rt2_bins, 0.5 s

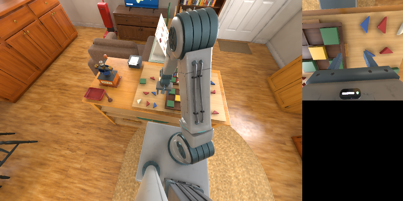R 435 154 80, 0 0 -100, -5 100 0, 67. Base. Camera -12 163 757, 47 9 -88, 19 -98 0

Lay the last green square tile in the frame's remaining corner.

0 179 200 127 127 129 135 99 128 128 128
